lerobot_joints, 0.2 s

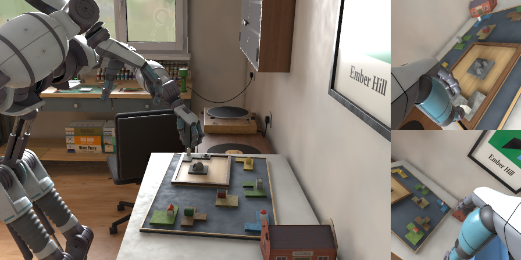R joints 95 82 -36 137 -89 88 -140, 484 -309 449, 0 0 -100, 97 25 0, 119, tips 21 -14 152, 30 130 154, 6 130 155. L joints 71 84 -70 131 50 -41 35, 548 318 91, 6 -2 -100, -90 43 -6, 32, tips 21 -33 153, 33 -84 154, 9 -85 155. Torso joints 480. Camera 820 -1334 716, -14 94 -32, 99 15 1
{"right_j1.pos": 95.2, "right_j2.pos": 81.5, "right_j3.pos": -36.3, "right_j4.pos": 136.9, "right_j5.pos": -89.2, "right_j6.pos": 88.2, "right_j7.pos": -139.7, "right_grip.pos": 100, "right_thumb_x.pos": 21.3, "right_thumb_y.pos": -13.6, "right_thumb_z.pos": 151.9, "right_index_x.pos": 29.9, "right_index_y.pos": 129.6, "right_index_z.pos": 153.6, "right_middle_x.pos": 5.8, "right_middle_y.pos": 130.3, "right_middle_z.pos": 154.5, "left_j1.pos": 71.2, "left_j2.pos": 84.3, "left_j3.pos": -70.0, "left_j4.pos": 130.8, "left_j5.pos": 49.6, "left_j6.pos": -40.5, "left_j7.pos": 35.3, "left_grip.pos": 27, "left_thumb_x.pos": 21.2, "left_thumb_y.pos": -32.5, "left_thumb_z.pos": 153.2, "left_index_x.pos": 33.4, "left_index_y.pos": -84.4, "left_index_z.pos": 154.3, "left_middle_x.pos": 8.8, "left_middle_y.pos": -84.9, "left_middle_z.pos": 154.6, "t1.pos": 479.7}

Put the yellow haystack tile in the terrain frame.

{"right_j1.pos": 95.1, "right_j2.pos": 81.2, "right_j3.pos": -36.4, "right_j4.pos": 136.7, "right_j5.pos": -89.4, "right_j6.pos": 88.4, "right_j7.pos": -139.8, "right_grip.pos": 100, "right_thumb_x.pos": 21.2, "right_thumb_y.pos": -13.5, "right_thumb_z.pos": 151.9, "right_index_x.pos": 30.0, "right_index_y.pos": 129.5, "right_index_z.pos": 153.6, "right_middle_x.pos": 5.7, "right_middle_y.pos": 130.2, "right_middle_z.pos": 154.5, "left_j1.pos": 77.7, "left_j2.pos": 79.0, "left_j3.pos": -71.3, "left_j4.pos": 126.9, "left_j5.pos": 51.8, "left_j6.pos": -47.2, "left_j7.pos": 37.7, "left_grip.pos": 33, "left_thumb_x.pos": 21.5, "left_thumb_y.pos": -29.1, "left_thumb_z.pos": 153.1, "left_index_x.pos": 33.4, "left_index_y.pos": -87.6, "left_index_z.pos": 154.8, "left_middle_x.pos": 8.8, "left_middle_y.pos": -87.4, "left_middle_z.pos": 154.6, "t1.pos": 479.4}
